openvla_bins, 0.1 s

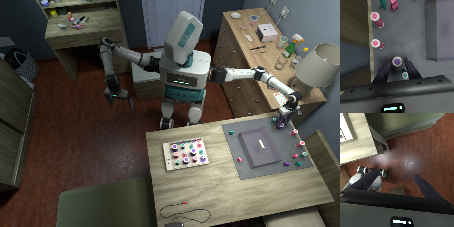R -322 -50 1333, 1 50 86, -98 -19 12, 128. L 807 75 1449, 8 69 72, -95 26 -14, 50. Base. Camera 1375, -1 -50 -86

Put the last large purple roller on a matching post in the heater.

128 128 128 128 128 128 255 128 130 131 128 128 128 59 128 128 128
